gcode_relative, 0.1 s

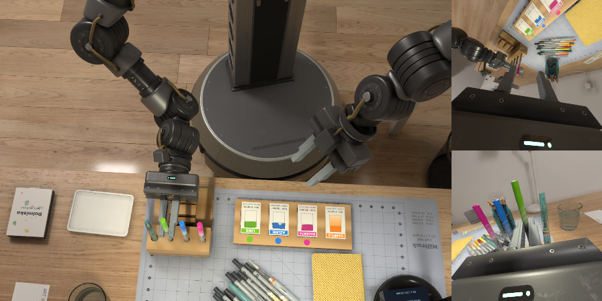R 579 -387 128, 96 -27 0, -27 -96 0, 9. L 558 -108 279, 15 -55 -82, 97 26 0, 44. Camera 887 -320 1221, -39 7 -92, 20 98 -1

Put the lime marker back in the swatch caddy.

T1 G91 G1 X0.1 Y-0.2 Z-4.7 A0.0 B0.0 C0.0 S0.0
